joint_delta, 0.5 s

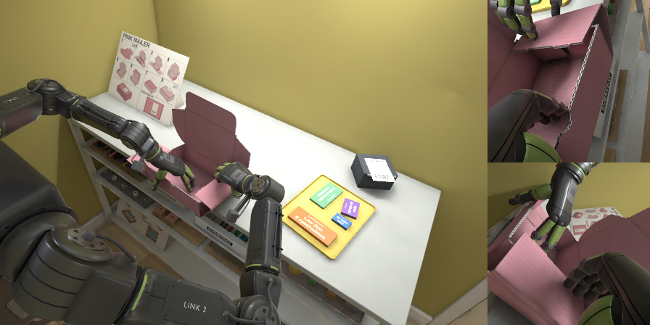R joints 38 46 -38 95 99 -56 -69, 509 -147 899, 34 31 -89, 6 93 35, 56, tips 15 12 124, 21 84 126, 4 81 125, -12 82 122, -27 84 109. L joints 76 34 -96 109 56 -53 38, 432 25 842, -7 5 -100, -67 73 8, 96, tips 15 13 123, 21 -104 125, 4 -105 125, -13 -107 122, -28 -103 103. Torso joints 410. Base. Camera 6 -512 1565, 63 40 -67, 58 -81 7

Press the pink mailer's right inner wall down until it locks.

R469479513492529542459477t501512498i499492500m500495500r500498500l500498500 L499488491477527492484499t500500500i500498499m500489500l499500499 B500500500
